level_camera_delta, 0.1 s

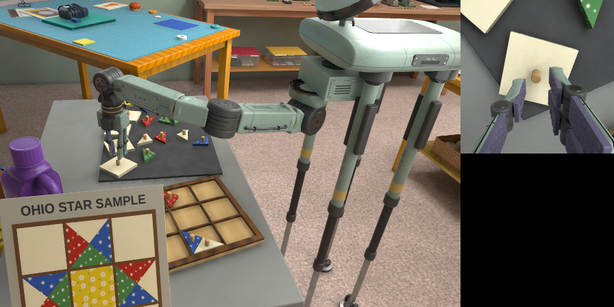R -328 672 1043, 0 100 1, 96 0 -28, 24. Base. Camera 750, 4 53 85, 100 -7 0

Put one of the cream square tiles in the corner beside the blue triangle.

R499501501500500501500 B500500500
